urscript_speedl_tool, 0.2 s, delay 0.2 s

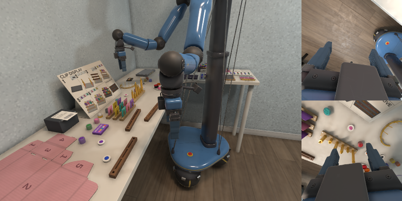R -221 258 1121, 0 100 0, -42 0 91, 69. L 54 327 466, 0 100 0, -3 0 100, 94. Base. Camera 473, -3 43 90, 100 7 0

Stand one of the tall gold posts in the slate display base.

speedl(in_tool([-0.033, -0.079, 0.051, 0.00, 0.00, -0.66]), a=5) # right
rq_move(104) # right
speedl(in_tool([0.000, 0.000, 0.000, 0.00, 0.00, 0.00]), a=5) # left
rq_move(0) # left
set_base([0.000, 0.000, 0.00])
